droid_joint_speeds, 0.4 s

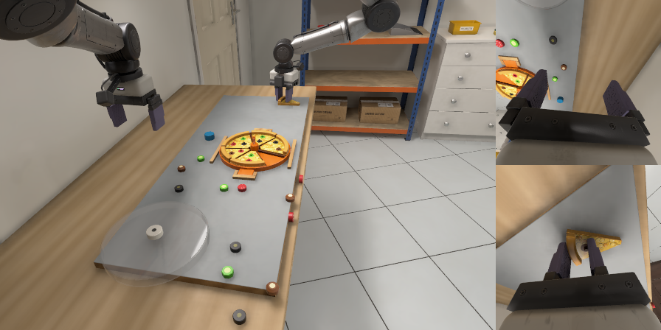R joints -40 22 4 114 20 -74 113, 143 -355 41, 0 0 -100, -95 30 0, 30. L joints 64 52 -103 118 58 -69 -18, 375 230 198, 0 0 -100, 100 -3 0, 94. Torso joints 581. Base. Camera -70 800 495, 26 -80 -54, -96 -27 -6

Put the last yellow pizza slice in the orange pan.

[-0.10, 0.10, -0.11, 0.39, -0.05, -0.22, -0.03, 0.80, 0.00, 0.00, 0.00, 0.00, 0.00, 0.00, 0.00, 0.00, 0.001, 0.000, 0.000, 0.000]
